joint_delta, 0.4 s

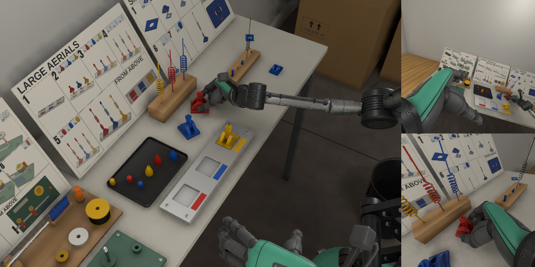R joints 22 21 -10 88 -19 -60 112, 635 -355 26, 69 14 -71, 20 -98 0, 17, tips 15 24 124, 15 67 125, 7 44 68, -10 40 61, -21 40 55. L joints 9 40 37 137 85 -79 49, 408 246 371, 21 -80 -57, -98 -14 -17, 96, tips 15 12 123, 21 -106 124, 4 -106 125, -13 -107 122, -28 -104 102. Torso joints 237. Base. Camera 423 661 1081, 13 -64 -76, -98 -20 0

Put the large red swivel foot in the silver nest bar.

R490525499565540464470485t501516496i502484496m500500497r500501497l500501498 L501501501500501499501500 B500500500
